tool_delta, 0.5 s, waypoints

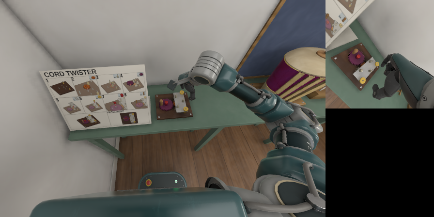R 107 421 349, 19 98 -4, -35 11 93, 40, tips 15 9 115, 15 84 117, 7 44 74, -10 40 66, -21 39 59. Base. Camera 1361, 0 85 53, 100 0 0

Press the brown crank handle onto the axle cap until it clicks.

done
